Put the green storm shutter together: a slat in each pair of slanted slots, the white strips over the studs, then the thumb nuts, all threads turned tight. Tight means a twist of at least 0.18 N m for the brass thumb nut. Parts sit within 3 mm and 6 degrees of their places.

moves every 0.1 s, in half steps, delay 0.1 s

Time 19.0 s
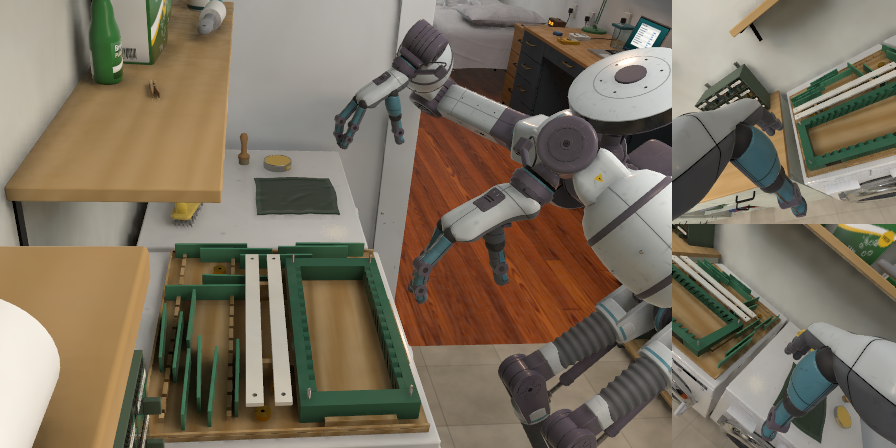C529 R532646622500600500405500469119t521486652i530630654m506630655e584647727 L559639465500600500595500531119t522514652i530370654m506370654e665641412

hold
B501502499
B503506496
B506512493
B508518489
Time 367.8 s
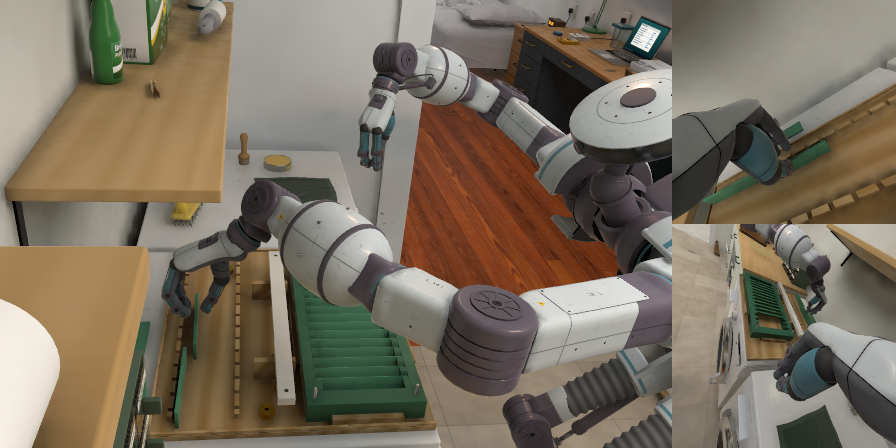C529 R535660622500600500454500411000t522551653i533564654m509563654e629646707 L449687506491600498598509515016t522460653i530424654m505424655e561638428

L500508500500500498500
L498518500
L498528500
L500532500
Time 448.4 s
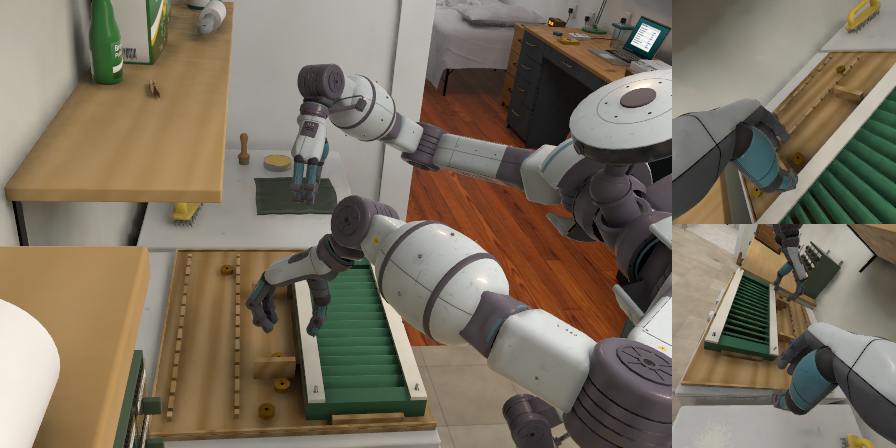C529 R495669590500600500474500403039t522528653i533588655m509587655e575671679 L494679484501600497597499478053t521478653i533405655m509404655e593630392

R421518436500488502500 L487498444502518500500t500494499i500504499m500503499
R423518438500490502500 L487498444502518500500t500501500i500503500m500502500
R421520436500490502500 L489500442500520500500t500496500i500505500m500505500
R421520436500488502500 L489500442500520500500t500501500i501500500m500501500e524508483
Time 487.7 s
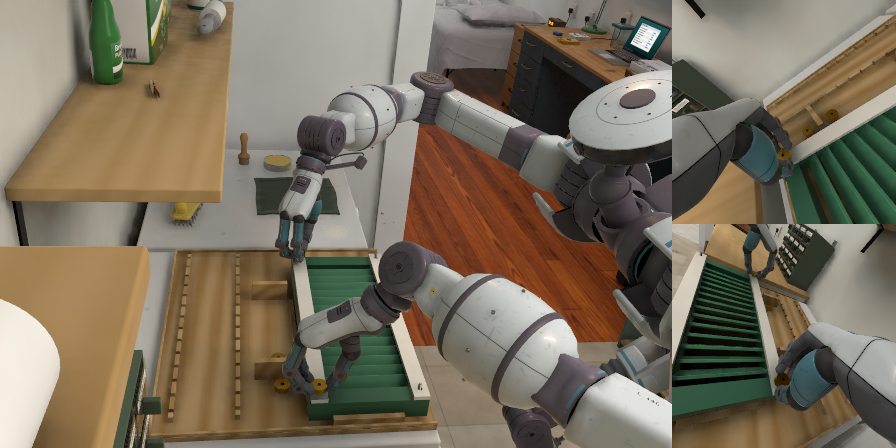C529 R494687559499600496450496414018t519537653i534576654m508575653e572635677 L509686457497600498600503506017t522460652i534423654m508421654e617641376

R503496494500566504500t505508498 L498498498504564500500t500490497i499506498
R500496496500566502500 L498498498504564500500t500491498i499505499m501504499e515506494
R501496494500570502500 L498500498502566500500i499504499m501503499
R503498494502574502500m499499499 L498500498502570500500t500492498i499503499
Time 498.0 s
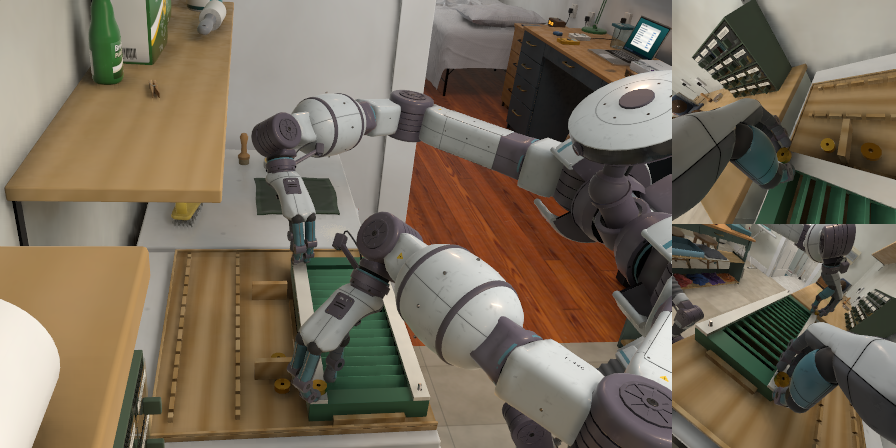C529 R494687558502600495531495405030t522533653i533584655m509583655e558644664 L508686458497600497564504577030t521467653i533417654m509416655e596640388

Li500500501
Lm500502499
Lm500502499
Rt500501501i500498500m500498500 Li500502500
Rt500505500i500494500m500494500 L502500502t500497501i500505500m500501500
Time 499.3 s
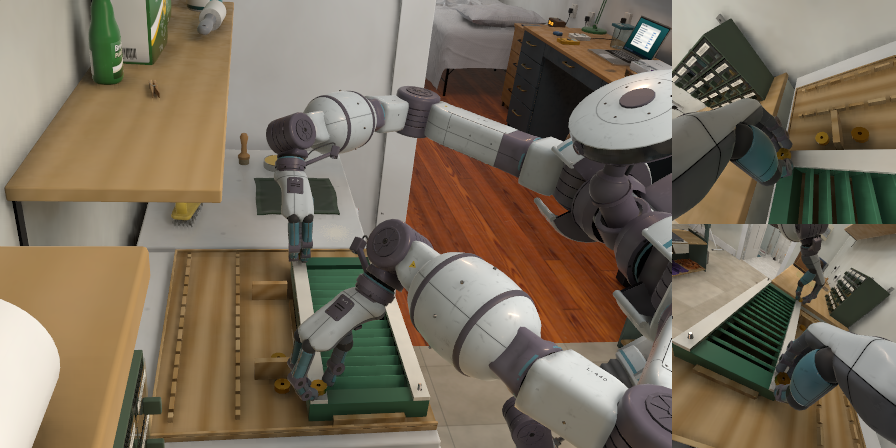C529 R494687559501600496501496400019t521538653i533578654m509577653e563643669 L508686458498600497584504554017t522458651i534423654m509417654e602640384

R504496498500574502500t502510498i500495499 L502496498502572500500t502486495i498509497m500511496
R502498498498570502500t502509498i500496499m500497499e533466530 L500496498502568502500t501487496i499508498m500509497e562512467
R502496498498566502500 L500498498504566502500t501487496i499507498
R502496498500566502500t503508498i499497499m500498500 L500498498504564500500t501488496i499506498m500507497
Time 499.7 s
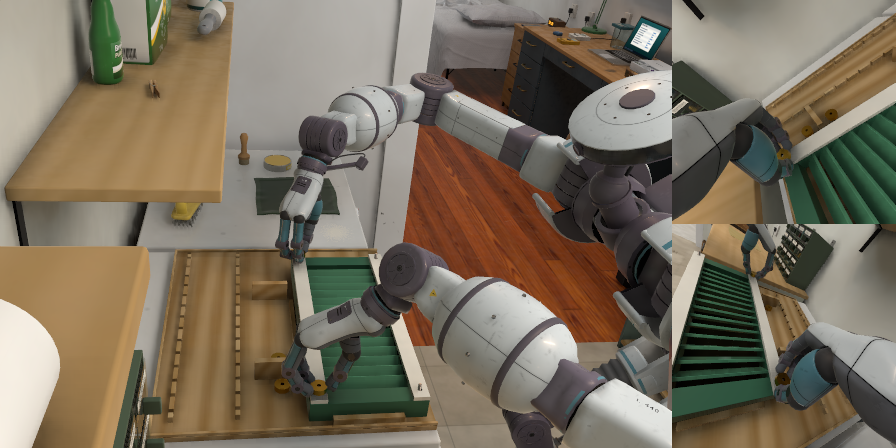C529 R494687559499600496449496414019t520537653i534577654m509577654e571636677 L508686458496600498600504505017t522459652i534424654m508419654e615643376

R500498498500566502500i499498499 L498498498502564500500i499505498e530506487
R500498498500566502500t503507499m500499500e495490493 L498498498502564500500t501489497i499504499m500506498
R502498498502568502500t503506499i500499500 L498498498502566500500
R502500496502572502500 L498500500502568500500e496510502
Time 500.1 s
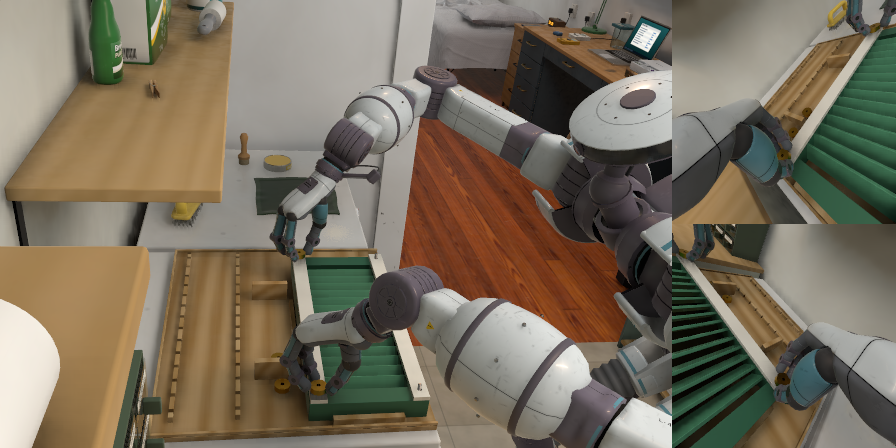C529 R495687559497600497414496449020t521537653i534578654m509577654e573632677 L509686457497600501590503457017t522460652i533424654m508419654e622645373

R500498496502574502500 L498500500502572498500t501487497i499505499m501506498
R500498496502578500500t502505499 L498500498502574498500
R500500496502580500500t502504499e446476433 L498502500502576498500t499489497i500503499m500505498
R498500496502580500500t502503499m500499499 L498502500502578498500t499491497i500502499m500504499
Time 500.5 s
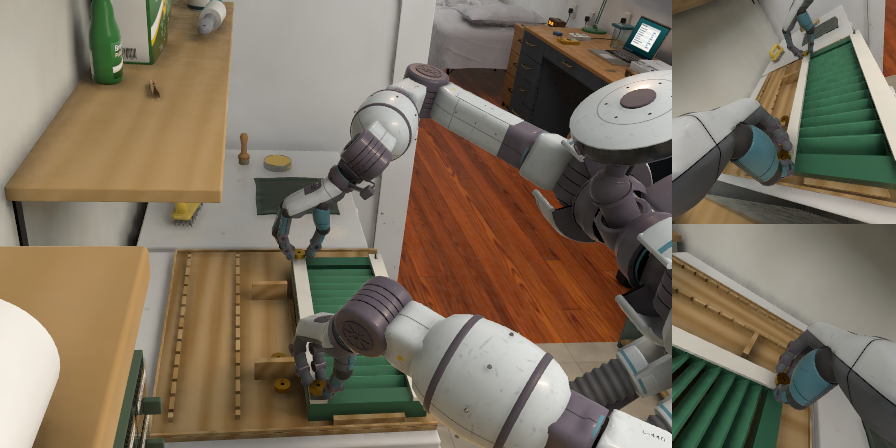C529 R495687558496600499400496503020t521537653i534578655m509578655e566629670 L508686457497600503555504417017t523460653i533425654m509420654e619648375

R498502498504574500500e447474421 L498502500500572498500t499492497m500503499e442510529
R498502498504558498500m500497498 L498504500500556498500t499493498i500501500
R500500500504538498500t502505499m500496499 L500502502500538498500t499491498
R500502500504520500500t502508498i499497499m500495498 L500502502498518498500t499489497i499502499m500504499
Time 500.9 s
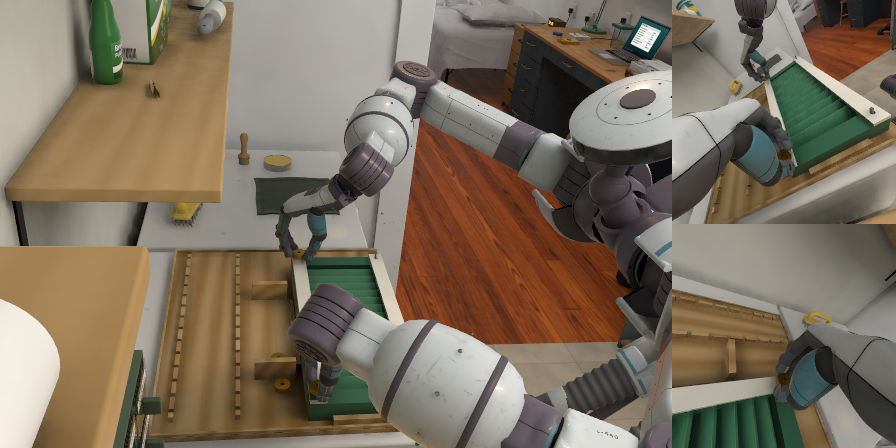C529 R495687558496600501413496549020t522538653i534578655m509579654e556624656 L508686456499600505512506401018t523461652i534425654m509420654e608651380

Rm500495498
Rt501508498 Lt498490497m500503499
Rm499495498 Li500502500
Lt498489497
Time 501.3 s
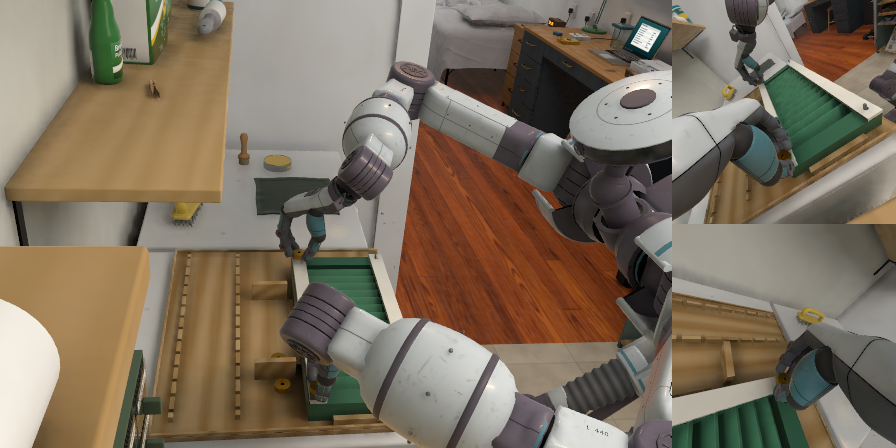C529 R495687558495600503416494554019t523538653i534578654m509579654e554624652 L508686456499600505507505400018t523461652i533425654m509420654e606651381

Ri499496499 L500500500500500500500m500504499
R500500502
hold
hold
L500500500500500500500
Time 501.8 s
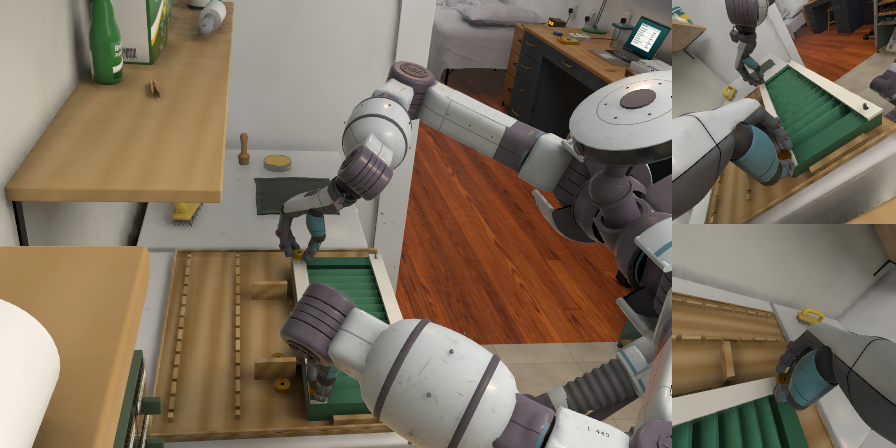C529 R495687558495600503416494554019t523538653i533577654m508578654e554624652 L508686456499600505507505400018t523460652i534424654m509420654e606651381

hold
hold
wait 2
Rt500504499i500498499m500497499 L500502504498500498500t499495499i500502500m500503499
R500500502500496500500t500501500i500499500m500499500 L502504504496496498500t500499500i500501500m500501500
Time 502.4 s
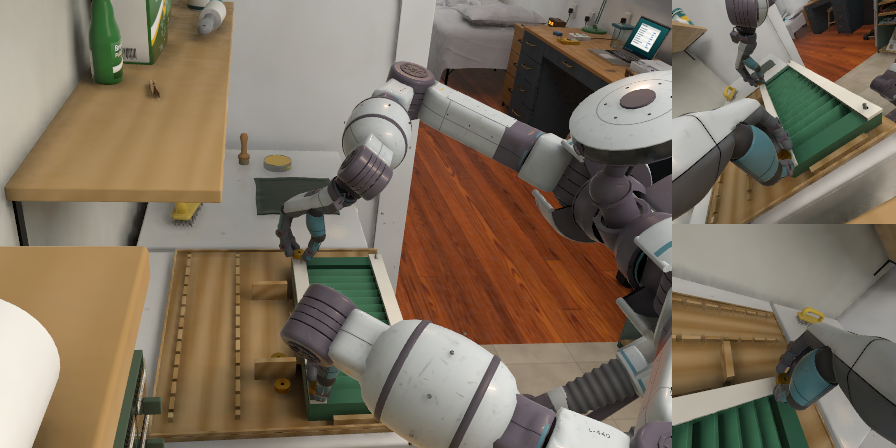C529 R495687558495600503416494554019t523538653i533577654m508578654e554624652 L508686456498600506507506400018t523460652i534424654m509419655e606651381

R500498502500482500500t500499500i500501500m500501500 L502502504498484498500t500501500i500499500m500499500
R502496502500466500500 L502500504498468498500i500498500
R502496502498444500500t500499500i500502500m500502500e539508557 L502498504498446498500t500500499m500498500
R500496502498426500500 L503498504500428500500i500498500m500498500e558484471
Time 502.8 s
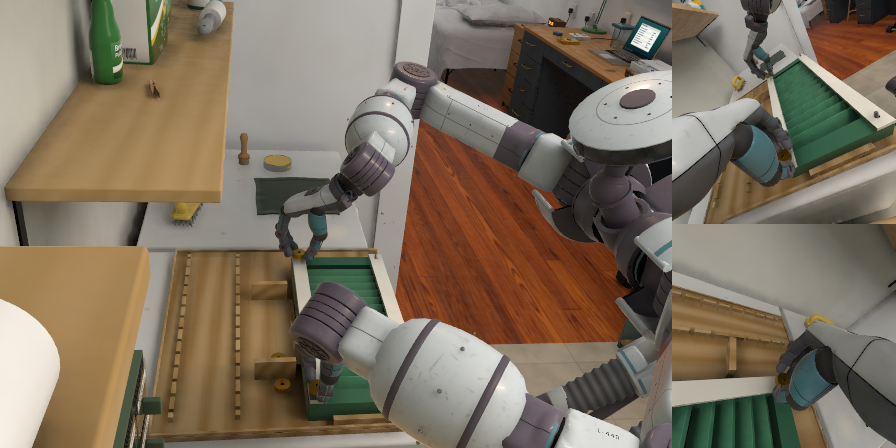C529 R495687558495600502407495537022t523537653i533579655m508579654e556625656 L508686457499600504524504403022t522463653i534423655m509419655e608651379

R502496504498420500500t499498500i500503500m500503500 L503496504500424502500t501501500i500497500m500497500
R500496504498422500500t499498500m500502500 L502496504500426502500t501501500m500499500
R496498503498424500500i500502500e548512554 L500498502500428502500e538480484
R496500502498426500500i500502500m500501500 L500502500500430502500t499501500i500497500
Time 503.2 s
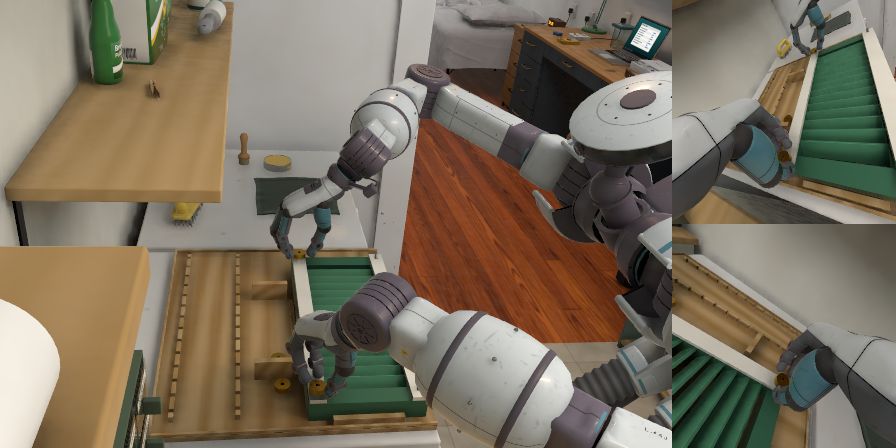C529 R495686559496600500402496480027t523534653i533581654m508582654e566629670 L508685458498600503572504431025t523464653i534420655m509416655e619648374

R498498500496428500500t499499500e530514532 L500500498500430502500t499502500i500497500
R498500500496430500500 L500500500500432500500t499502501
R496500500498432500500t499499500 L500498502498434500500
R498500500498434500500 L500502502498436502500i500499500
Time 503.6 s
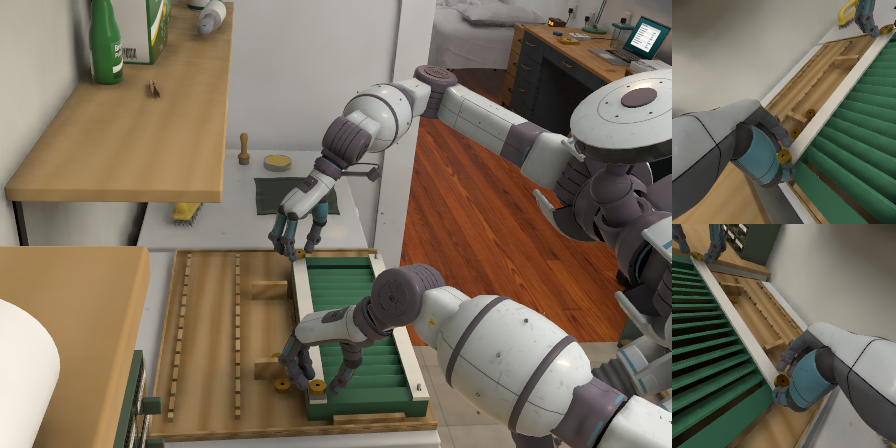C529 R494686558497600498426496433029t522533653i534583654m508583654e573631677 L508685457497600502597503475029t522466653i534417655m509416655e622644373

R498500500498434500500 L500502502498436502500
R498500500498432498500 L500500500498434500500
R500502500498430498500 L500500502498432500500
R498502500498428498500 L500502502498428500500e433488536
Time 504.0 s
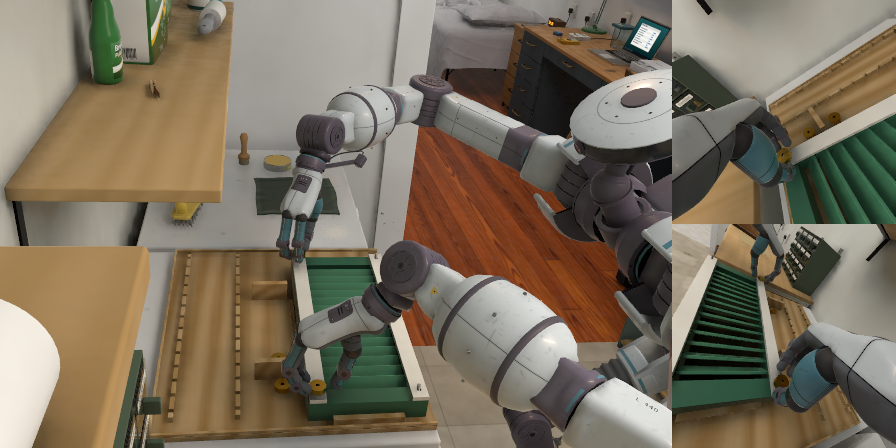C529 R494686558498600496467496406029t522533653i534583654m508583654e571637676 L508685458496600500597504523030t522467654i534417655m509415655e615643376

R498502502500422498500 L500502504496422500500m500502499
R498504502500426498500e450518448 L498500504496428500500e421484551
R498504500500442498500 L498502502496444498500
R500502498500462498500 L502502500496464498500m499503499
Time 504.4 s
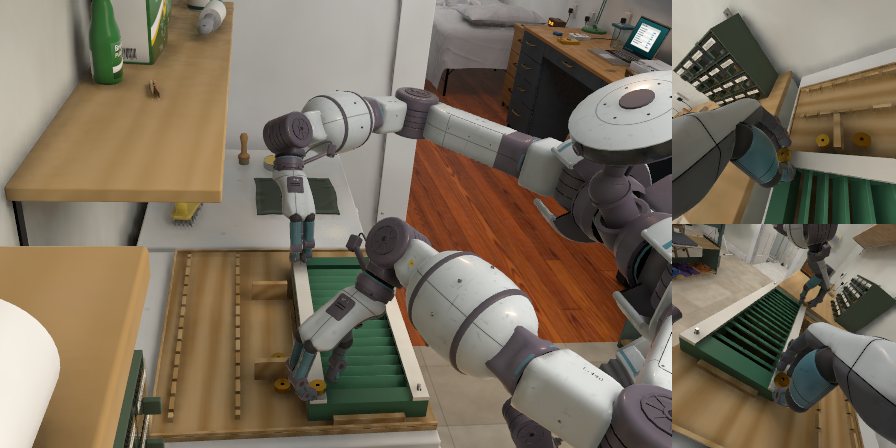C529 R494687559501600495520495402029t522533653i534583654m508583654e562643668 L508686458497600498573504569030t522467654i534417655m509415655e601641384

R502500498500482498500 Lm499503499
L502500500498496500500m500503499
Lm500503499
R500500500
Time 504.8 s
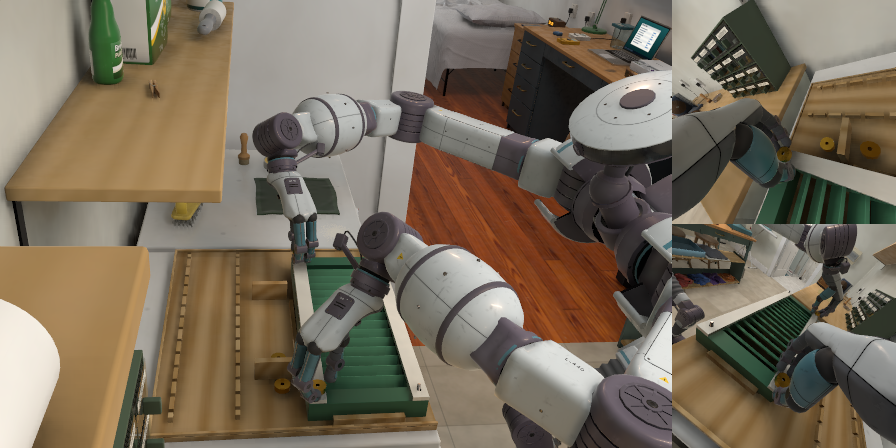C529 R494687559502600496532495405029t522533653i534583654m508583654e558645664 L508686458497600497564504576030t522467654i534416655m509416654e596641388

Rt500503500i500497500m501498500 Lt500496500m500501500
R498500500t500505500i500495500m501496500 Lt500497499i500501500
R498500500500502500500 L500500500t500490498i499505499m500504499
Rt500502500i500499500m500499500 L498500500498502500500t501484495i499509498m500508497
R502500500500510500500t500507498i500498499m499498499 L500500500498510500500t502478493i498512497m500511496
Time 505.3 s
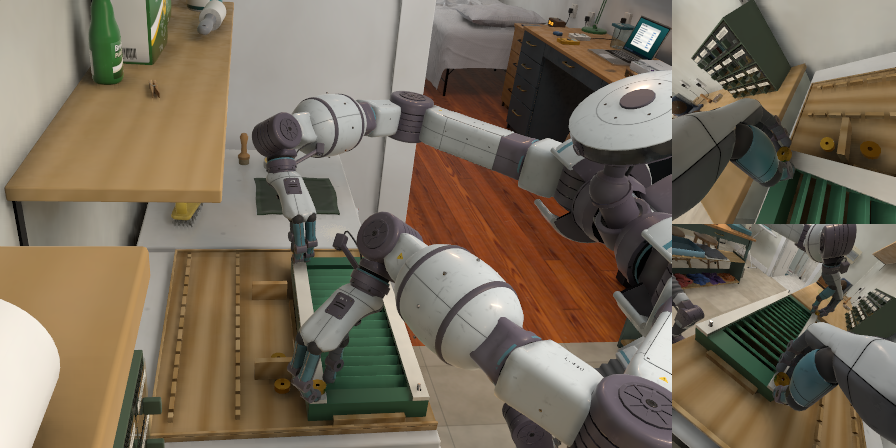C529 R494687558502600496531495405023t522536653i534579655m509580654e558644664 L508686458498600497565504576025t522463653i534417655m509416654e596641388

R502498498500524500500t500510497i499496498m499497498 L502498502500522500500t502483494
R502498498500542502500i499497499m500497499e532486536 L502498500502540500500t502482494i499511497m499511496
R504496498500562502500t501511497i499495499m500496499 L502498498502560500500t501483494
R504496497498574502500t503515496i499494499m500496499 L502496498502572500500i499510497e572506456
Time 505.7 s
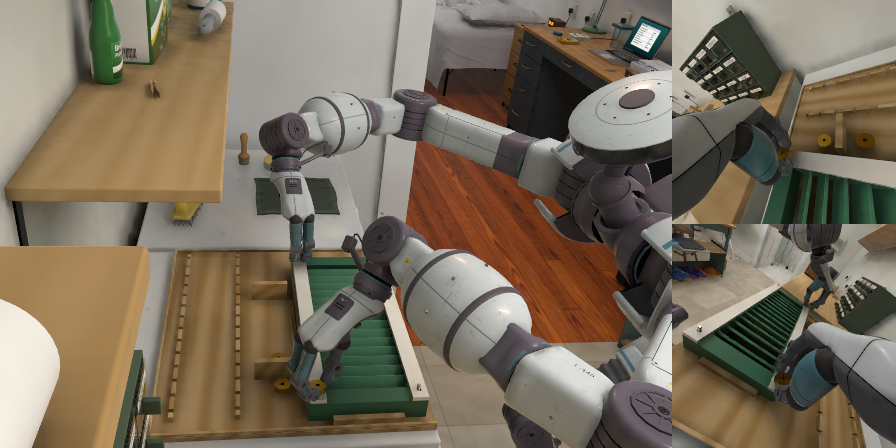C529 R494687559501600496514496401020t521537653i533579654m509577653e562643668 L508687458498600496576504564017t522457651i533420654m509419654e600641385

R502496496498574502500t504516496i499492498m500496499e543472542 L502496498502572500500t502484495i498508498m500510497
R502496496498572500500i499494498 L500496496502570500500t501485495i498507498m501509497
R502496496498570502500t504515496m500498499 L500498496502566500500t502486496
R502496496498566502500t504513497i499496499m500499500e521466513 L498498498502564500500t501487496i499506498m501508497
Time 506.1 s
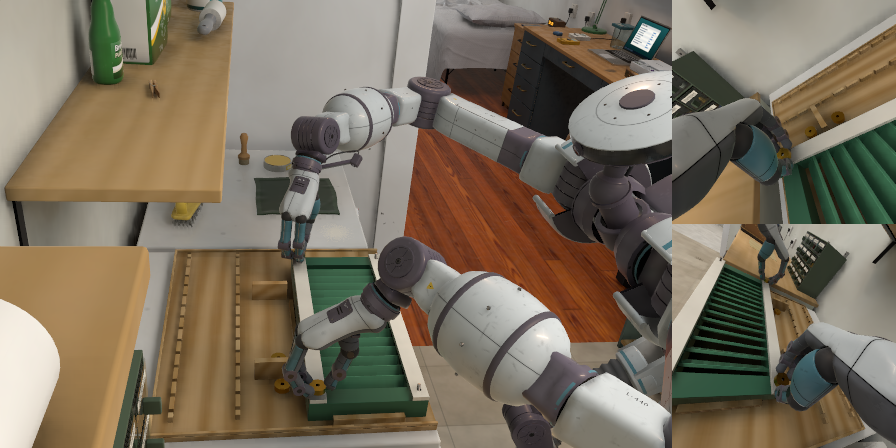C529 R494687559499600496460496408018t520537653i533577654m509575653e571638676 L508686458497600498599503516017t522458652i533422654m508419654e614643377

R502496496500566502500t505512497 L498498498502564500500t501488496i499505498m500507497
R502496496500566502500t505511498m500499500e497488494 L500498500502562500500i499504499m500506498
R502498496500566502500t505510498i500497499 L500498500502562500500t501488496e517504492
R502498496500570500500t505509498m500500499 L500498500502568498500
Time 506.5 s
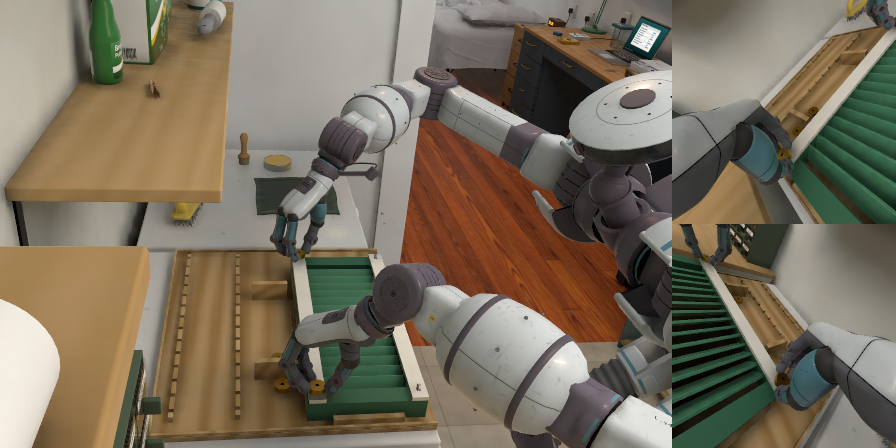C529 R494687559497600497421496439019t519537653i533578654m509576653e573633678 L508686457496600500595503469017t522459652i533422654m508419654e621646374

R503498494500574500500t505508498i500497499 L500498500502572498500
R503500494502576502500t505507498i500497499 L500502500502572498500
R501498494502578502500t505508498e449472437 L500500502502574498500
R501498494502580500500t505509498i499496499m500498500 L500500502502578498500
